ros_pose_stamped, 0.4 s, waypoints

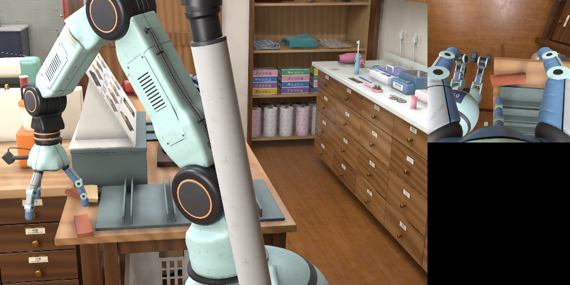R 346 -242 85, 2 5 -100, -36 -93 -5, 142, tips 0 -79 146, 69 40 147, -69 40 147. Base. Camera -26 1025 633, -1 -95 -30, -100 1 0
pose: {position: {x: 0.3457, y: -0.2416, z: 0.0851}, orientation: {x: -0.983, y: 0.182, z: -0.008, w: 0.025}}
gripper: {position: 0.1421}
thumb: {thumb_x: 0.0000, thumb_y: -0.0793, thumb_z: 0.1462}
index: {index_x: 0.0692, index_y: 0.0400, index_z: 0.1466}
middle: {middle_x: -0.0690, middle_y: 0.0399, middle_z: 0.1468}
base: {forward: 0.0000, left: 0.0000, turn_left: 0.000}

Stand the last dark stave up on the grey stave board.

pose: {position: {x: 0.3219, y: -0.2579, z: 0.0701}, orientation: {x: -0.885, y: 0.464, z: -0.024, w: 0.039}}
thumb: {thumb_x: 0.0000, thumb_y: -0.0795, thumb_z: 0.1464}
index: {index_x: 0.0691, index_y: 0.0400, index_z: 0.1467}
middle: {middle_x: -0.0681, middle_y: 0.0394, middle_z: 0.1469}
base: {forward: -0.0002, left: 0.0000, turn_left: 0.000}
